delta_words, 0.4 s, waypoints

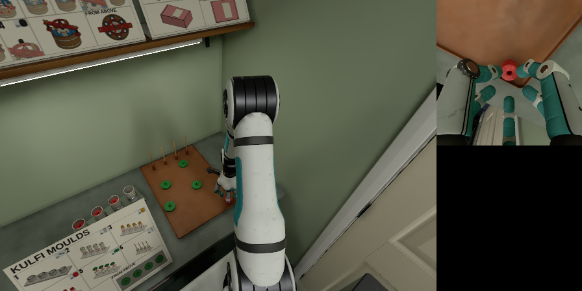R 48 836 558, -1 100 0, 98 1 21, 43, tips 0 -29 146, 28 -9 147, 17 24 147, -18 24 147, -28 -10 146. Base. Camera 912, 0 69 73, 100 0 0

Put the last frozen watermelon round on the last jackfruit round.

R down 41 away 1 tipaway 0 open 1t500501500i499500500m500500500r500500500l500500500 B500500500
